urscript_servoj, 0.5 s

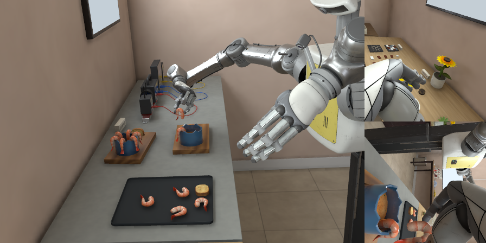R joints 42 86 -79 52 -11 105 -9, 493 -564 164, 47 63 -62, -71 69 17, 23, tips 14 21 134, 16 74 136, 7 48 72, -11 45 65. L joints 89 128 -66 133 -100 59 -63, 461 412 447, 65 -39 -65, -49 -87 2, 104, tips 9 10 133, 25 -112 135, 6 -113 135, -11 -113 131. Torso joints 713. Camera 675 1113 756, -10 -93 -36, -99 13 -7
servoj([0.7279, 1.4945, -1.3789, 0.9029, -0.1907, 1.8382, -0.1596]) # right
rq_move(198) # right
set_thumb([0.014, 0.021, 0.134]) # right
set_index([0.016, 0.074, 0.136]) # right
set_middle([0.007, 0.048, 0.072]) # right
set_ring([-0.011, 0.045, 0.065]) # right
servoj([1.5608, 2.2328, -1.1436, 2.3257, -1.7479, 1.0249, -1.1060]) # left
rq_move(0) # left
set_thumb([0.009, 0.010, 0.133]) # left
set_index([0.025, -0.112, 0.135]) # left
set_middle([0.006, -0.113, 0.135]) # left
set_ring([-0.011, -0.113, 0.131]) # left
set_torso([0.713])

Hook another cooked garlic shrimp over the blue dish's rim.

servoj([0.7090, 1.3998, -1.4186, 0.7370, -0.1933, 1.9433, -0.2778]) # right
rq_move(235) # right
set_thumb([0.012, 0.028, 0.133]) # right
set_index([0.017, 0.067, 0.134]) # right
set_middle([0.007, 0.048, 0.073]) # right
servoj([1.5612, 2.2341, -1.1435, 2.3265, -1.7478, 1.0249, -1.1061]) # left
